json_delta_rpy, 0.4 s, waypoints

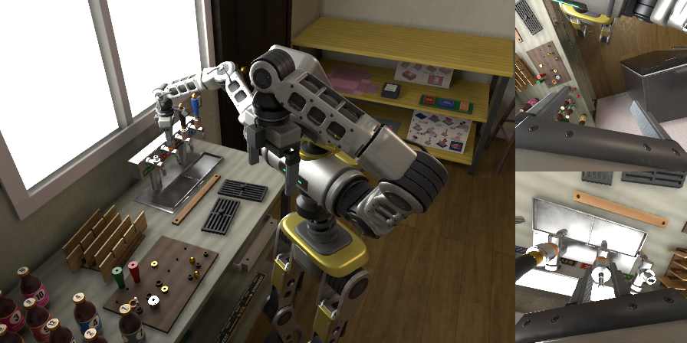R 156 -725 235, 0 -1 -100, 52 86 0, 30. L 280 137 643, 0 0 -100, 0 100 0, 110. Base. Camera 665 661 1124, -45 -67 -59, -82 57 -1

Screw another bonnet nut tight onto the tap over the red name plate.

{"right": {"position": {"x": 0.0, "y": 0.0, "z": -4.0}, "rotation": {"roll": 0.0, "pitch": 0.0, "yaw": -4.0}, "grip": 0.38}, "left": {"position": {"x": 0.0, "y": -1.0, "z": 0.2}, "rotation": {"roll": 0.1, "pitch": 0.0, "yaw": 0.0}}}
